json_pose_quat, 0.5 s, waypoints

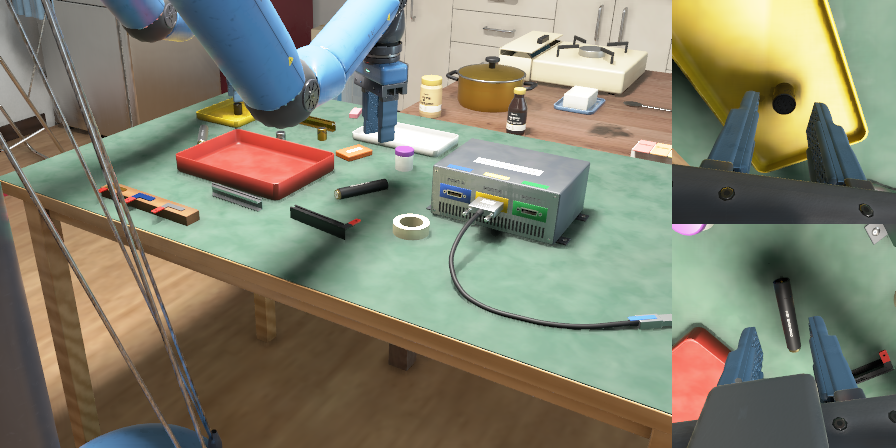R 551 43 114, 0 0 -100, -11 -99 0, 40. L 535 564 53, 0 1 -100, -22 -98 -1, 40. Base. Camera -174 -927 541, 49 75 -45, 84 -55 0
{"right": {"position": [0.551, 0.043, 0.114], "rotation": [0.001, -0.999, 0.053, 0.002], "gripper": 0.040}, "left": {"position": [0.535, 0.564, 0.053], "rotation": [0.004, -0.994, 0.108, -0.001], "gripper": 0.040}, "base": [0.000, 0.000, 0.000]}

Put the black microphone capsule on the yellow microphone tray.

{"left": {"position": [0.535, 0.564, 0.125], "rotation": [0.003, -0.994, 0.108, 0.000]}}
